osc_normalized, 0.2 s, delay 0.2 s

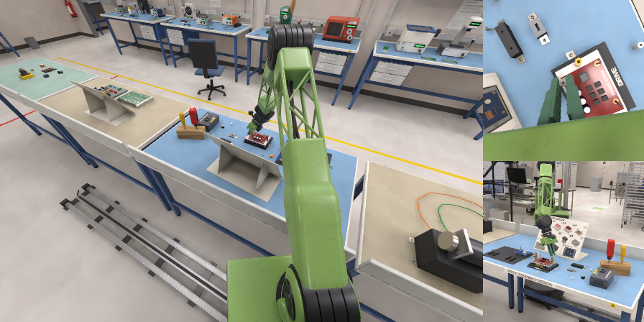R 983 61 67, 31 29 -90, 68 -73 0, 11. Base. Camera 19 189 852, 67 -5 -74, -8 -100 0

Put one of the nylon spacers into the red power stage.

[-0.001, 0.000, -0.026, 0.000, 0.000, 0.013, 1.00, 0.000, 0.000, 0.000]
